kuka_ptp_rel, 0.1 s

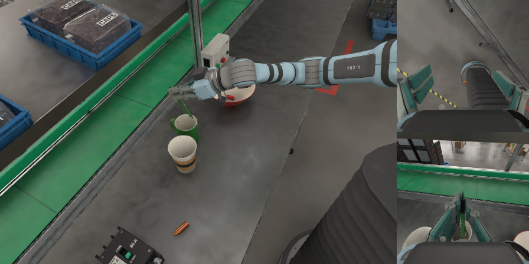R joints 14 51 103 10 -68 47, 504 -540 222, 71 -52 -47, -59 -81 0, 8. L joints 67 0 46 0 -113 0, 552 212 179, 0 0 -100, 0 -100 0, 120. Torso joints 420. Camera 561 79 746, -11 -64 -76, -96 26 -8

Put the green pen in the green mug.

R: PTP_REL {A1 -0.54, A2 -0.52, A3 -0.52, A4 -0.66, A5 0.91, A6 0.16}
R: GRIP(5.7)
L: PTP_REL {A1 -0.02, A2 0.00, A3 0.05, A4 0.00, A5 -0.03, A6 0.00}
